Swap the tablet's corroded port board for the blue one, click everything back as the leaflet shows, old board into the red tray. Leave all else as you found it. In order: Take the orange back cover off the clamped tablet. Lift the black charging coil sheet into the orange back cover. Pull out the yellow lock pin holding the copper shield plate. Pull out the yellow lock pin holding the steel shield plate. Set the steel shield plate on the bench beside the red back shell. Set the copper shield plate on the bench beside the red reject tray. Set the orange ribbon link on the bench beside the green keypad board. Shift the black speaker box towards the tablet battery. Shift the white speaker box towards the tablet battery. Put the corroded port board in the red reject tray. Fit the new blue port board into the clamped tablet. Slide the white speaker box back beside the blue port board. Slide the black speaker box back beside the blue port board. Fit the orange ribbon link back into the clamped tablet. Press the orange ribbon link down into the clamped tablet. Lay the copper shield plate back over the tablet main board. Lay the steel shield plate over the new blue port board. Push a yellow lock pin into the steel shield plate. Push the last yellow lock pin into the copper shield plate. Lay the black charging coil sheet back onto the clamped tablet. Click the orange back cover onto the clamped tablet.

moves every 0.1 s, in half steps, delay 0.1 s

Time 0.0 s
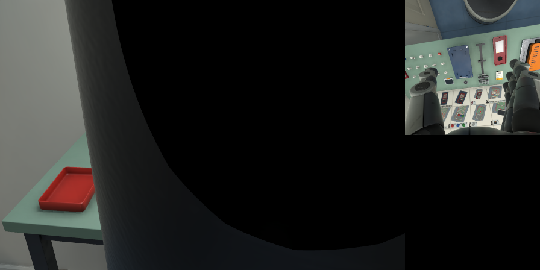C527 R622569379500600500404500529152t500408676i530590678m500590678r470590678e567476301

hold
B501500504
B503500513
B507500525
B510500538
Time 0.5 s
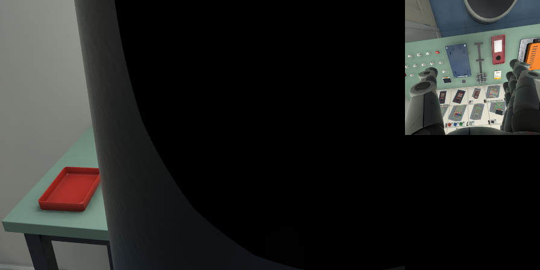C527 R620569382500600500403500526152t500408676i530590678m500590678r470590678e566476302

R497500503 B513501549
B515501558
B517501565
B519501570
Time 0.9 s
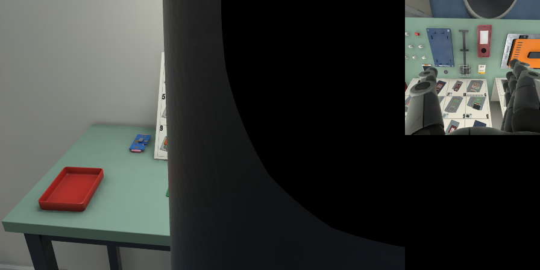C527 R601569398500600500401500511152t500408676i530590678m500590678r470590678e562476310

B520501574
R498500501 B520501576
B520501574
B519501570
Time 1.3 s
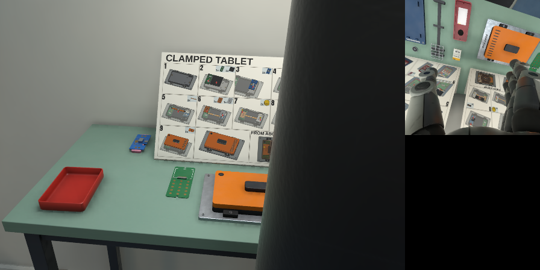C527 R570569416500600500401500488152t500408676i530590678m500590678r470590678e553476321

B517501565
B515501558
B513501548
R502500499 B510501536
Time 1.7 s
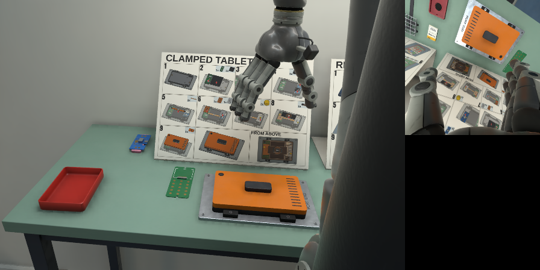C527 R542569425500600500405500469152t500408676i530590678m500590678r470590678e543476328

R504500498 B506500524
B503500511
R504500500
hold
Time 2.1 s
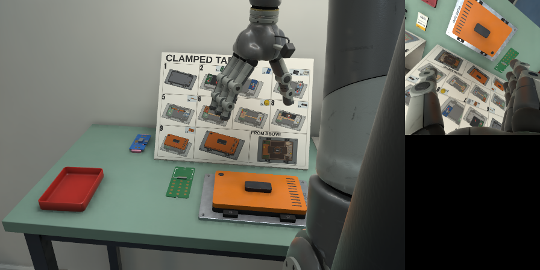C527 R533569427500600500407500463152t500408676i530590678m500590678r470590678e538476331

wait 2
Ri500501500r500501500
Ri500508497r500508497
Ri500517491r500517491
Ri500528483r500528483
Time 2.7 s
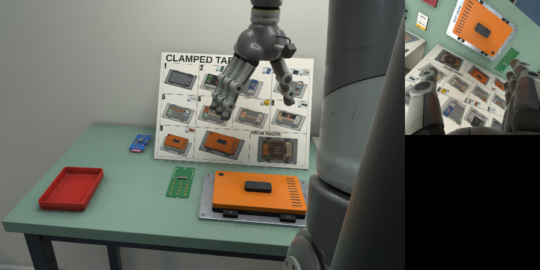C527 R534569427500600500407500464152t500408676i530592678m500590678r470592678e538476331

hold
Ri500518487r500518487
hold
Ri500505496r500505496
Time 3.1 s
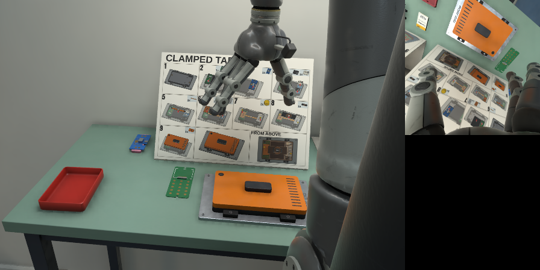C527 R534569427500600500407500464152t500407676i530620661m500590678r470620661e538476331

hold
R501502497500504500500t500506500i500501499m500494500r500501499
R499508494500518500500t500512500m500488500
R500514489500530500500t500511500m500489500
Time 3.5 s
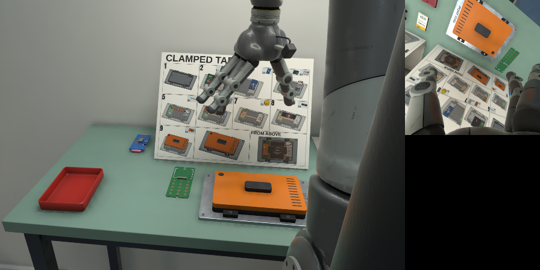C527 R534569427500600500406500465152t500409676i530625657m500589678r470625657e538476331

R500518485500540500500t500510499m500490499
R503520481500546500500t500508499m500490499
R503520483500548500500t500507500m500489500
R502520484500548500500t500506500m500488500
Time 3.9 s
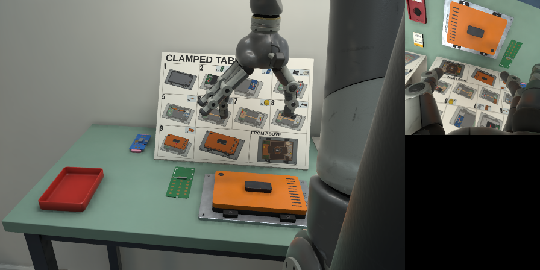C527 R534573424500600500400500493128t500422676i530625657m500574678r470623659e538476329

R502522484500546500500t500507500m500487500
R501522482500546500500t500507500m500488500
R501522482500546500500t500508500m500488500
R499520483500546500500t500508499m500488500
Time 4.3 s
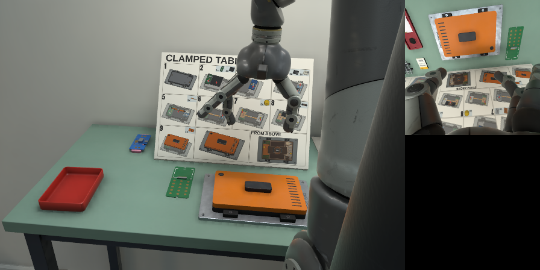C527 R534578420500600500405500530106t500430676i530625657m500559678r470622659e538475327

R501520482500548500500t500509500m500488496
R503520481500548500500t500509500m500488490
R501522482500546500500t500510500m500487484
R499522483500546500500t500510500m500489486
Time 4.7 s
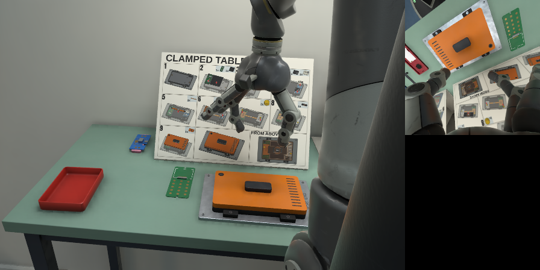C527 R535582416500600500422500562081t500438676i530625657m500543674r470622659e537475325

R501520482500546500500t500510500m500489492
R503520483500546500500t500511494m500490497
R502522484500548500500t500512489m500494499
R500520485500548500500t500512485m500496499
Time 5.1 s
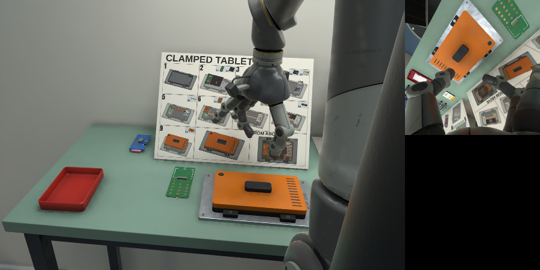C527 R535587412500600500449500586056t500450675i530625657m500529661r470622659e537474324

R501516487500546500500t500513486
R502510490502546499500t500510491
R501508493500546500500t500508496m500499500
R500512489500542500500t500505499
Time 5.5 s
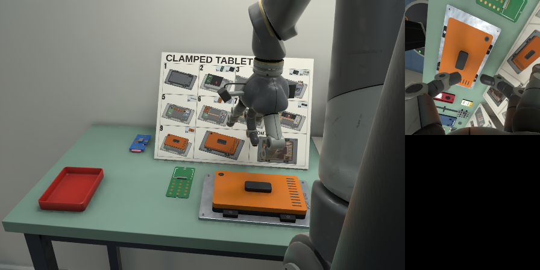C527 R535591409500600500483500599036t500466659i530625657m500526660r470622659e537474323

R500528480500532500500t500498503
R499540470500520500500t500503501r500503497
R501544469
R502536475500502500500
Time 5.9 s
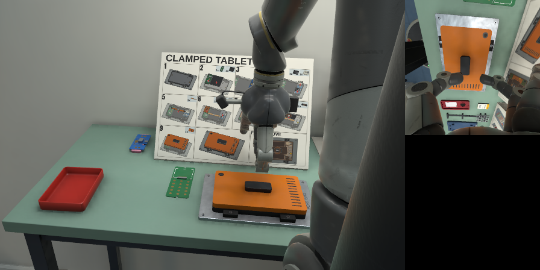C527 R535597405500600500509500600033t500469659i530625657m500525660r470623659e537474322

R502518486
R500504496
R500500500
hold
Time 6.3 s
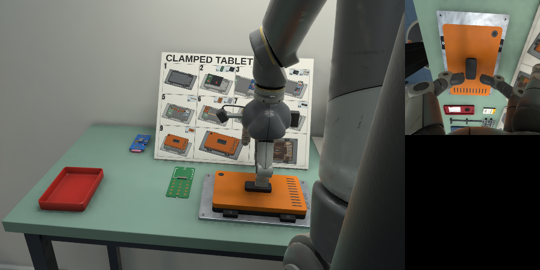C527 R535602402500600500510500600029t500472658i530625657m500525660r470622659e537474322

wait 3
R499516498
R501532497
R501536497
R499528498503500501500
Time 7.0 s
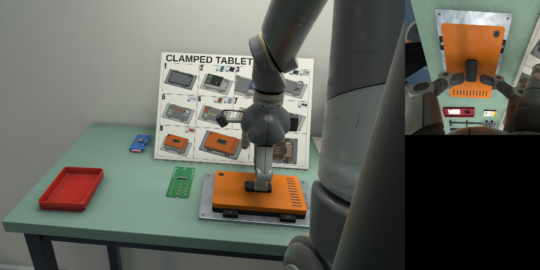C527 R535605401500600499510501600029t500472658i530625657m500525660r470622659e537475324

R499522498
R500516500
R500510500
hold
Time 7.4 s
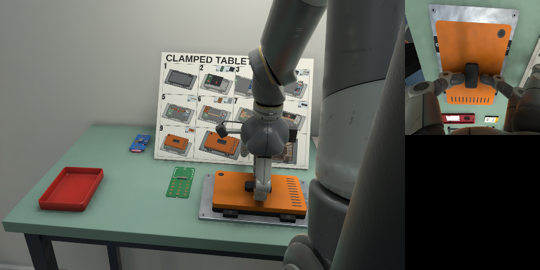C527 R535610401500600500510500600029t500472658i530625657m500525660r470622659e536475327

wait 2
R500502500
R500504500
hold
R501504502t500501500
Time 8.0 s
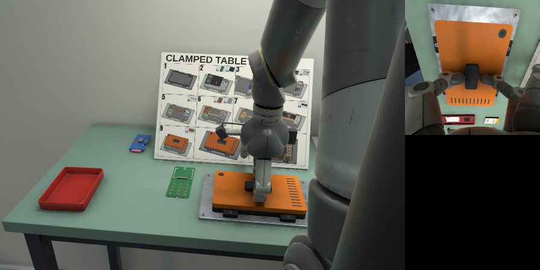C527 R535611401500600501510499600029t500473658i530625657m500525660r470622659e536475327

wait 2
R500502500501498506500
R500498500502498514500m500500501
R500496500503500521500
R500492500504500524500
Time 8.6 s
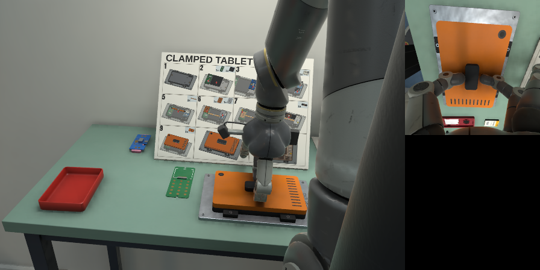C527 R535611401495600501509499600029t500473658i530625657m500525660r470622659e537475327

R501490502505500526500
R501490502505500526500
R500494500505500522500
R500496500505500515500t500499500
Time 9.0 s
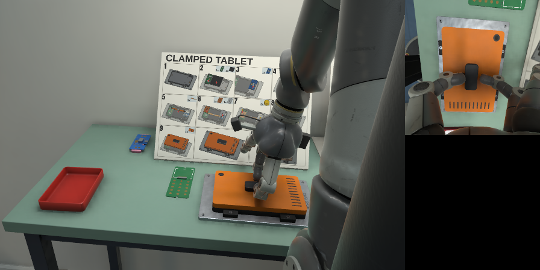C527 R534609401476597505509497600028t500473658i530625657m500525661r470622659e540475326

R500498500501500508500
hold
R500500500
hold
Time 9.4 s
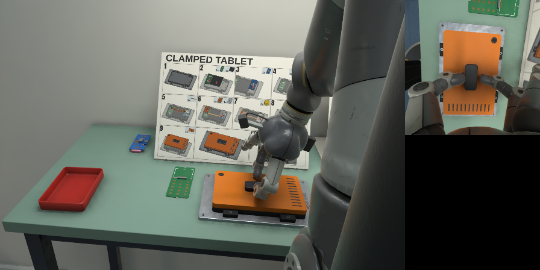C527 R534608401469595506509496600029t500473658i530625657m500525661r470622659e542475326

hold
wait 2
Rt500505500m500494500r500502498
hold
R499500498t500505500
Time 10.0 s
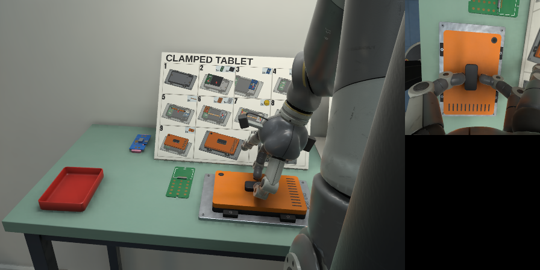C527 R534608401470595506509496600025t500474658i530625657m500522661r470622660e542475326

Rt500499500m500494500r500503497
Rm500494500
Rt500502498i500499501m500494497r500503497
Rt500511495i500495505m500484490r500500499
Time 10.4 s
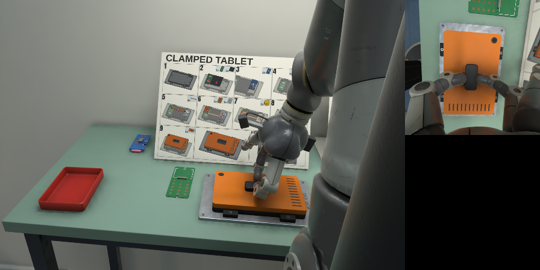C527 R534608401470595506509496600020t500474658i530625657m500518661r470621660e542475326

R501502497t500518491i500493506m500474482r500497503
R499500498t500519489i500492506m500471479r500494505
Rt500521489i500491507m500469479r500494505
R500502500i500494505m500468478r500493505
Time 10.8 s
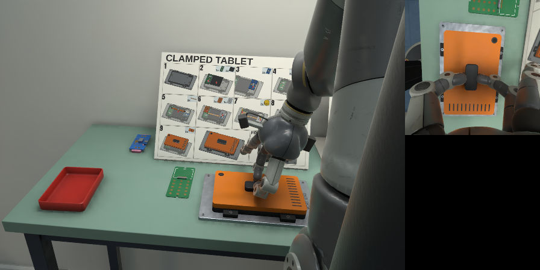C527 R534608401470595506509497600020t500476658i530614666m500519661r470616665e542475326

Ri500497502r500494504
R500502500i500499501r500496503
R500500500i500498501r500495503
R500498500i500497502
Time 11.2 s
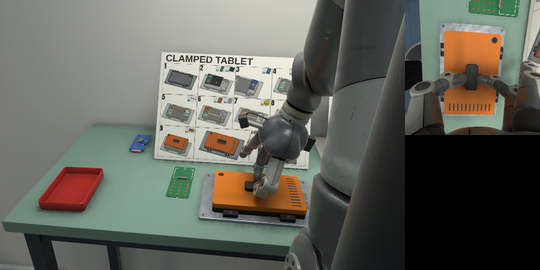C527 R534608401470595506509497600019t500476658i530609669m500519662r470609669e542475326

R500496500r500498501
R500494500i500497502r500497501
R500494500
R500492500i500499500r500496502
R500490500r500494503
R500488500t500520487i500499500m500468476r500494503
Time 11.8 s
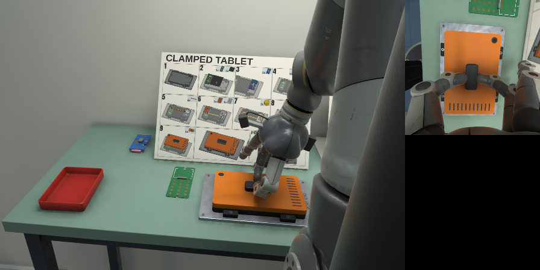C527 R534608401470595506509497600019t500476659i530605672m500519662r470603673e542475326

R500488500i500496502
R500494500i500495503r500497501
R500496500i500495503r500497501
R500494500
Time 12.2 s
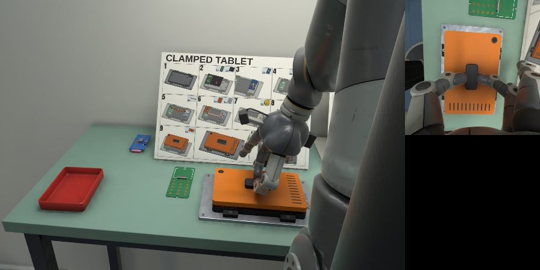C527 R534606401469595506509496600019t500476659i530602673m500519662r470597676e542475324

hold
R500498500
hold
hold
R502494499t500517489m500472481
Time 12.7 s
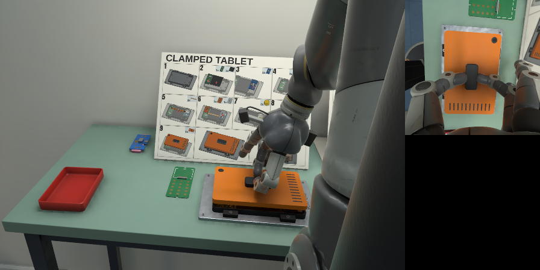C527 R534605401470595506509496600019t500476659i530599675m500519662r470595676e541474324

R499488498t500515491m500476484
R490480498t500513492m500478486
R476480496t500512493m500480487
R449486488t500511493m500481488
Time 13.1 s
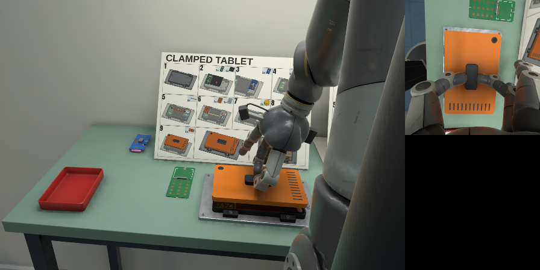C527 R533603401469595506509496600019t500476659i530599675m500519662r470595676e541474321

R419494482t500510494m500482489
R400500477502500499500i500500499m500483489
R397500476t500510494m500484490
R396500475i500499500
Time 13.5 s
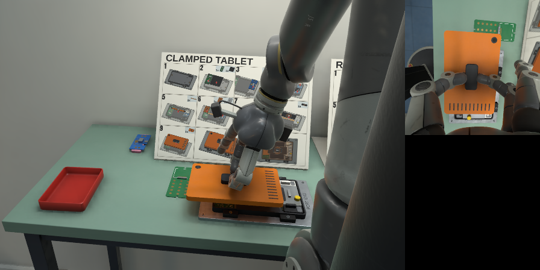C527 R517601398470595507509496599019t500476659i530598675m500518662r470595676e539473316

R397498476501500502500t500509495i500497501
R395498477m500485491
R397498476503500501500
R397500476
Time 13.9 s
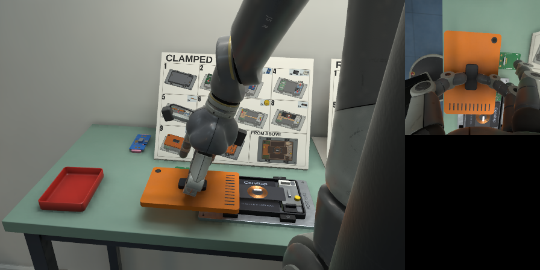C527 R494601392470595507509495599019t500476659i530596676m500518662r470595676e536473314

R399502476
R409514480
R427528485
R458540490
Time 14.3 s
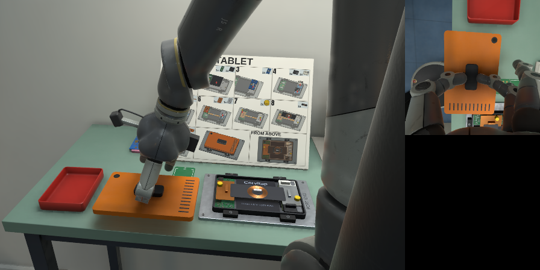C527 R472603387471595508510494599019t500476659i530595676m500518662r470595676e532473317

R488546497
R502540499
R504526500
R503512501
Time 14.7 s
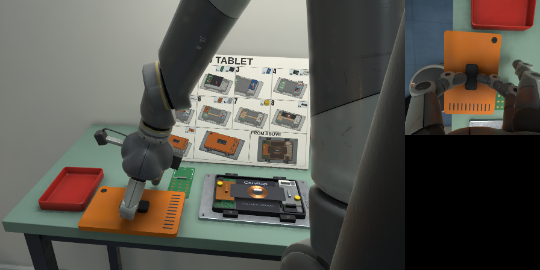C527 R467612386470595508509495599019t500476659i530595676m500518662r470595676e528475324

hold
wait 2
Rt500504498m500492496
Rt500500501m500499500
Rt500498500m500502500
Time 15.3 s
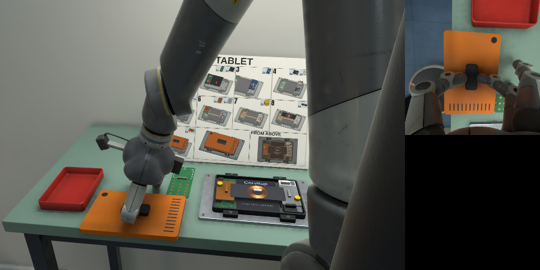C527 R467613386470595508509494599019t500476659i530595676m500519662r470595676e528476325

Rt500497500m500503500
Rt500495500m500505500
Rt500499499i500514493m500505499r500514492
Rt500501499i500520489m500503498r500517491
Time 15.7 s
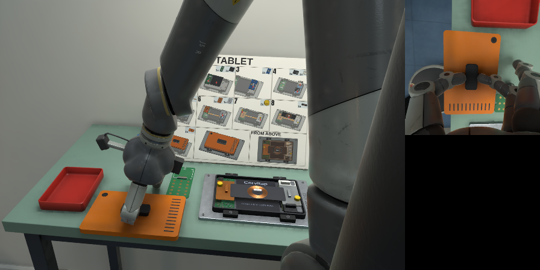C527 R467613386470595508509494599024t500474659i530595676m500521662r470595676e528476325

Ri500520488m500501498r500517490
Ri500515489r500515490
Ri500511491m500499500r500513490
R500498500r500510492
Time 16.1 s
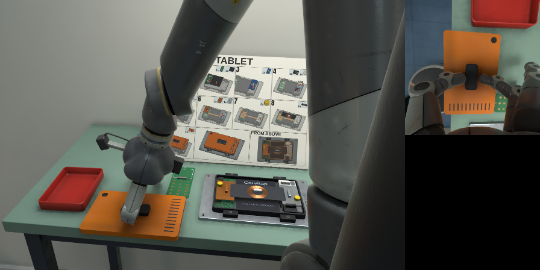C527 R467613386470595508509494599026t500474658i530616664m500524660r470613666e528476325

Ri500505496r500506495
R500492500
R500480500r500502498
R512470501r500501499
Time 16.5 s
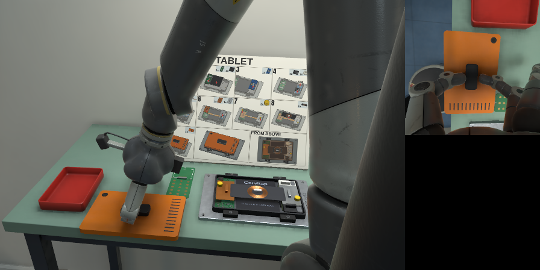C527 R467613386470595508509494599025t500474658i530625657m500523660r470623658e528475325

R532468507500500496500
R559476515499500492500
R586488520497500488500
R602498522494500487500
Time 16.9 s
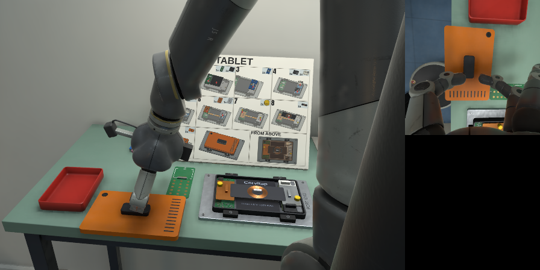C527 R474606388473596509509494599025t500474658i530625657m500523660r470624657e531474319

R606500525495500485500
R606500525495500485500
R606500525495502485500
R606502525495502485500
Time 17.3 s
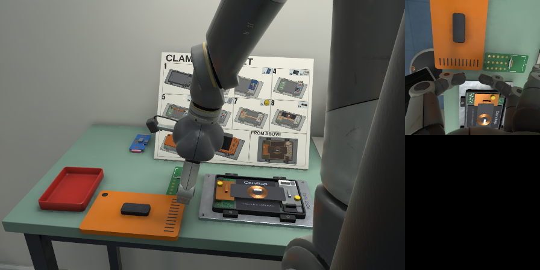C527 R497606393482598505509496600025t500474658i530625657m500523660r470624657e534473318

R606502525495500485500
R606502525496500482500
R606500525496500482500
R588508519496500486500
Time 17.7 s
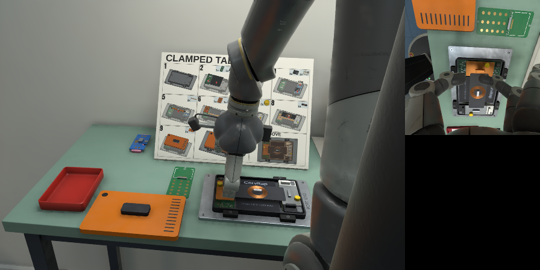C527 R521606398492600502510499600025t500474658i530625657m500523660r470624657e536474321

R561520514498500490500
R533528509
R511526504
R502518499
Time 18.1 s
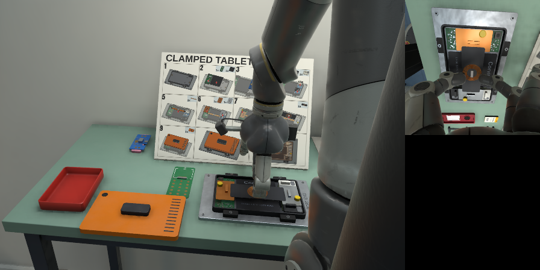C527 R535610401499600500510500600025t500474658i530625657m500523660r470624657e537475327

R499508498
hold
hold
R500500500
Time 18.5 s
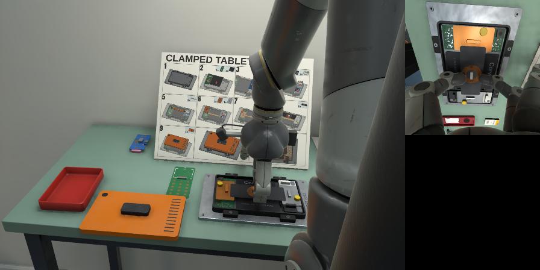C527 R535612401500600500509500600025t500474658i530625657m500523660r470624657e537476328

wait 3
Rt500505500m500494500
R501500502
Rt500505500
Rt500504500m500494500
Rt500503500m500494500
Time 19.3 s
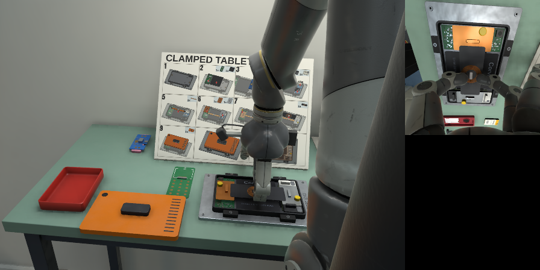C527 R535612401500600500509500600015t500479658i530625657m500517660r470624657e537476329

Rt500503500m500494500
Rt500504499m500494499
Rt500504499m500494499
Rt500505500
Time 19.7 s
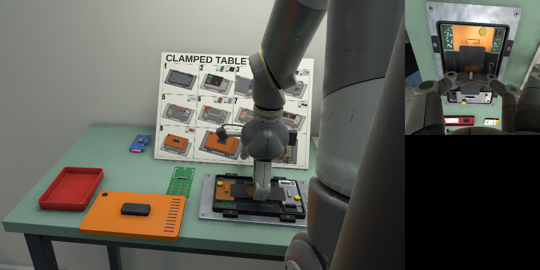C527 R535612401500600500509500600005t500482658i530625657m500510660r470624657e537476329

Rt500504500m500497500
Rt500504500
Rt500500499m500499500
R500502500t500504496i500498502m500492495r500497503
Rt500509494i500494505m500485490r500494505
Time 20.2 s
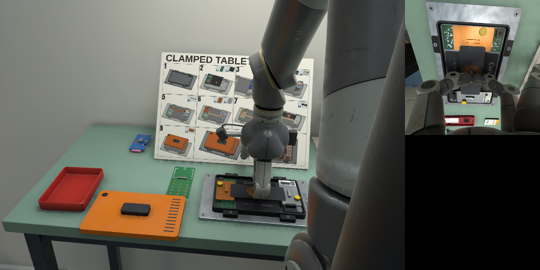C527 R535612401500600500509500600000t500485658i530625657m500508660r470624657e537476328

Rt500513492i500491508m500481487r500493506
R500498500i500492507r500492506
R500496500i500492506m500480487r500492506
R500492500i500492506r500492506
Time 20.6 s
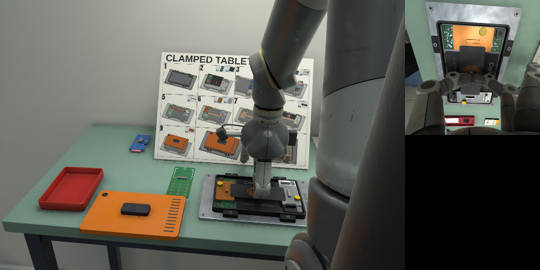C527 R535612401500600500509500600000t500486658i530617664m500507660r470616664e537476329

R500490500i500494504r500492505
R500488500i500498501m500480486r500492505
R500484500r500492505
R500486500r500492505
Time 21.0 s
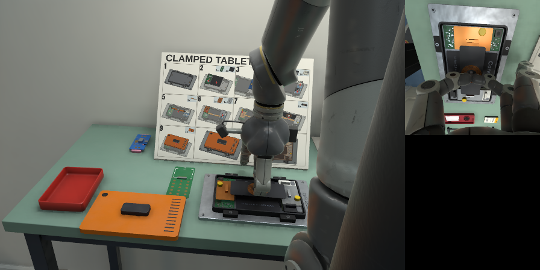C527 R535610401500600500509500600000t500486658i530605672m500507660r470607670e537475327

R500492500r500492504
Ri500504497r500493503
hold
Rr500496502
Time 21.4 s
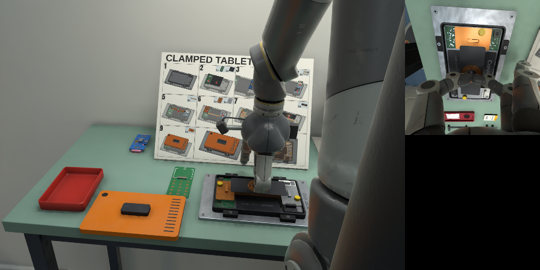C527 R535608401500600500509500600000t500486658i530603674m500507660r470597675e537475326

R496496500500496500500t500511493m500482489
R488490497500490500500t500510493m500484490
R474488490501478502500t500509494m500486491
R459494483503462503500m500487492
